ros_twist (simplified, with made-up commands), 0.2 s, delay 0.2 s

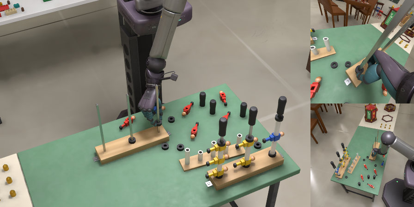R 508 -184 94, 27 15 -95, 50 -87 0, 14, tips 15 26 124, 15 64 126, 7 45 63, -10 43 57, -22 42 51. Base. Camera 1781 -709 1464, -68 28 -68, 41 91 -4

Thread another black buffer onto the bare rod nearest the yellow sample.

twist: {linear: {x: 0.002, y: -0.001, z: -0.025}, angular: {x: 0.00, y: 0.00, z: 0.00}}
gripper: {position: 0.012}
thumb: {thumb_x: -0.004, thumb_y: -0.074, thumb_z: 0.015}
index: {index_x: -0.007, index_y: 0.070, index_z: 0.021}
middle: {middle_x: 0.000, middle_y: 0.000, middle_z: 0.000}
ring: {ring_x: 0.000, ring_y: 0.000, ring_z: 0.008}
little: {little_x: 0.000, little_y: 0.000, little_z: 0.000}
cmd_vel: {linear: {x: 0.000, y: 0.000}, angular: {z: 0.00}}
